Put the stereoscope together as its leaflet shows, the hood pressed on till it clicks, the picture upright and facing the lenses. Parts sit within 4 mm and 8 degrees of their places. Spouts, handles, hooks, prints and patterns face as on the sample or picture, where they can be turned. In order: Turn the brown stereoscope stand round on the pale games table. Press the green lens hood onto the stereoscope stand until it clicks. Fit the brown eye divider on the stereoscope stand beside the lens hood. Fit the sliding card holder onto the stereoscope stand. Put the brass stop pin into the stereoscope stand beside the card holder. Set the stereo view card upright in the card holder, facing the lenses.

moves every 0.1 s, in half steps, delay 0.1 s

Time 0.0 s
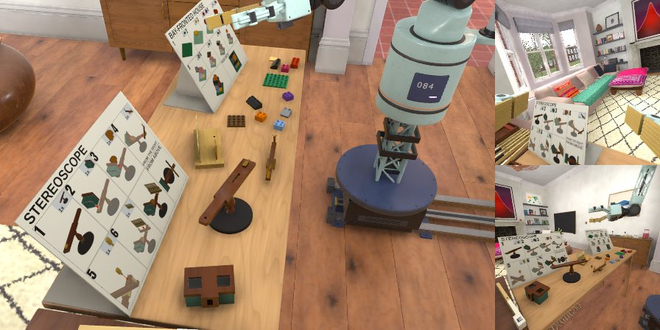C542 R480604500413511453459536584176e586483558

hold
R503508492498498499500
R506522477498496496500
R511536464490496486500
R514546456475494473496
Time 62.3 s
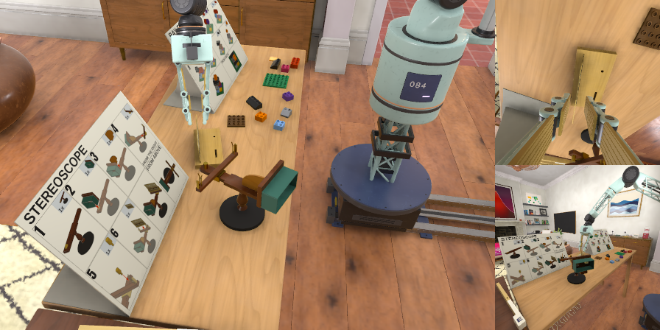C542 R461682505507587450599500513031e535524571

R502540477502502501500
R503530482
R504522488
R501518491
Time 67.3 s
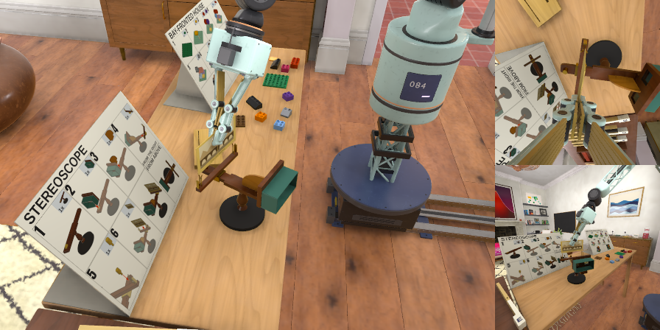C542 R481651443474587458585500448000e573501534

R500510500
R500510500
R500510500
R500510500
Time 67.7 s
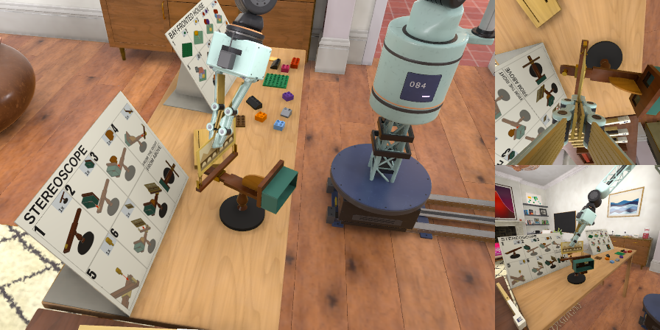C542 R481653443474587458585500448000e572502534

R500510500
R500512500
R500512500
R500512500
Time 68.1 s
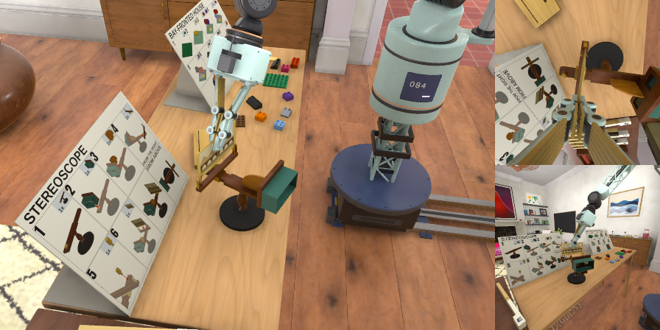C542 R481655443474587458585500448000e572503533

R500512500
R500512500
R500512500
R500512500
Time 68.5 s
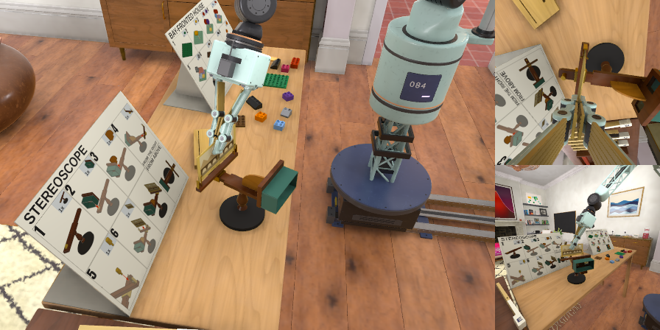C542 R481658443474587458585500448000e571505532

R500512500
R500510500
R500508500
R500510500
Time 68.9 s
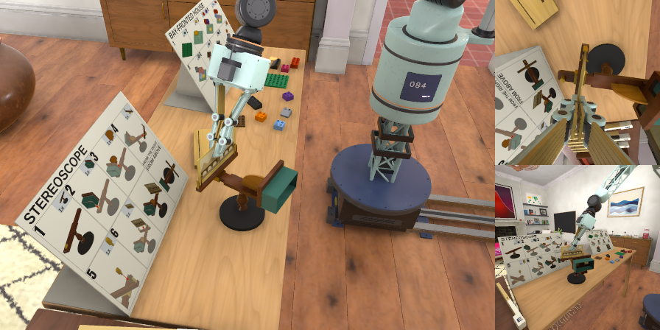C542 R481660443474587458585500448000e570506532

hold
R500502500
R500502500
hold
R500502500502500501510
R500502500502500501509
